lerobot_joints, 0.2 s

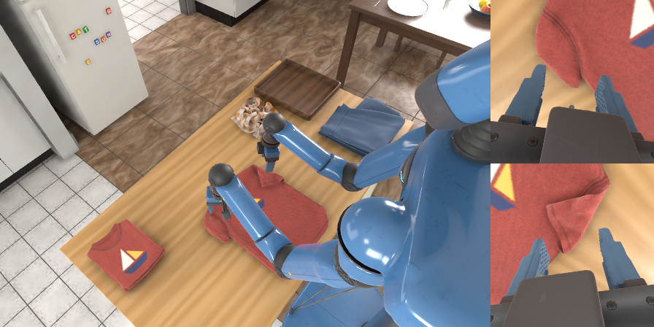R joints -13 22 97 -1 -114 -37, 554 -106 127, 9 1 -100, 76 -65 6, 59. L joints -7 20 100 -1 -115 -41, 553 157 126, 10 0 -99, -74 -66 -8, 59. Torso joints 703. Base. Camera 74 557 1213, 40 -45 -80, -77 -64 -2
{"right_j1.pos": -13.4, "right_j2.pos": 22.3, "right_j3.pos": 97.1, "right_j4.pos": -1.0, "right_j5.pos": -114.4, "right_j6.pos": -36.7, "right_grip.pos": 63, "left_j1.pos": -7.5, "left_j2.pos": 20.5, "left_j3.pos": 99.8, "left_j4.pos": -1.0, "left_j5.pos": -114.6, "left_j6.pos": -41.3, "left_grip.pos": 62, "t1.pos": 703.2, "forward.pos": 0.0, "left.pos": 0.0, "turn_left.pos": 0.0}

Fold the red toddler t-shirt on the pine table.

{"right_j1.pos": -13.6, "right_j2.pos": 21.3, "right_j3.pos": 98.5, "right_j4.pos": -1.1, "right_j5.pos": -115.1, "right_j6.pos": -32.7, "right_grip.pos": 63, "left_j1.pos": -7.4, "left_j2.pos": 19.2, "left_j3.pos": 101.4, "left_j4.pos": -0.9, "left_j5.pos": -114.9, "left_j6.pos": -37.7, "left_grip.pos": 62, "t1.pos": 703.3, "forward.pos": 0.2, "left.pos": -0.1, "turn_left.pos": 0.0}
